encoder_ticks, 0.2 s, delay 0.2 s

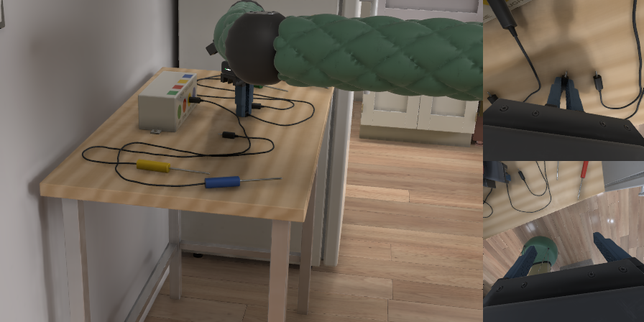R joints 136 81 -119 120 -76 101 -142, 580 -504 286, 0 0 -100, 0 -100 0, 110. L joints 86 -5 -96 69 88 -83 50, 781 -316 14, 0 0 -100, -41 -91 0, 11. Torso joints 494. Camera 306 1262 562, 27 -89 -38, -95 -30 2
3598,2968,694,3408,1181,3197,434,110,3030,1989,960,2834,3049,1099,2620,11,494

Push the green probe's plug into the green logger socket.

3598,2968,694,3408,1181,3198,434,110,3032,1990,962,2837,3050,1097,2621,0,494
